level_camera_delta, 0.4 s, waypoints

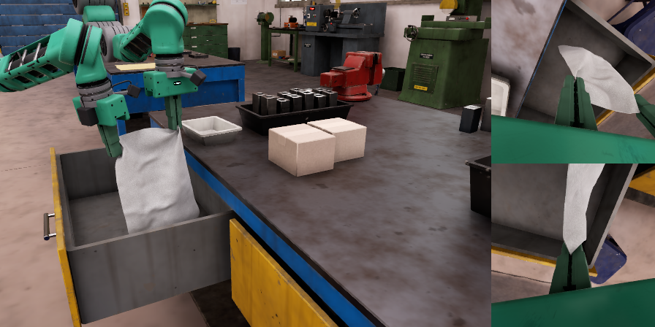R -286 293 811, 12 99 10, 83 -4 -55, 2. L -166 255 882, 1 100 -2, -74 0 -67, 2. Base. Camera 603, 0 36 93, 100 1 0

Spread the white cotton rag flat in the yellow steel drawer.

R500522493491467506498 L504543501501502501502 B500500500
